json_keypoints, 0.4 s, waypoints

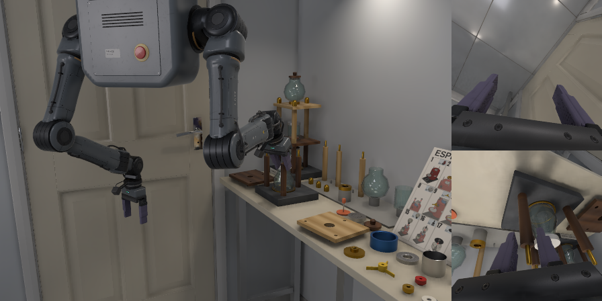R 395 -319 949, 49 -12 -86, 25 97 0, 34. L 200 215 746, 0 0 -100, 34 94 0, 94. Base. Camera -1078 -717 1357, 90 38 -22, 39 -92 -2
{"right": {"points": [337.0, -303.8, 1053.2, 388.8, -344.7, 949.5, 402.1, -292.6, 949.5]}, "left": {"points": [200.3, 214.4, 866.4, 219.6, 268.2, 746.5, 180.6, 161.1, 746.4]}, "base": [0.0, 0.0, 0.000]}

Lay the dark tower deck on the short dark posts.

{"right": {"points": [301.8, -283.0, 1094.6, 361.5, -325.2, 995.7, 369.7, -272.1, 992.6]}, "left": {"points": [199.9, 214.5, 866.4, 219.2, 268.3, 746.4, 180.3, 161.2, 746.3]}, "base": [-0.2, 0.0, 0.000]}
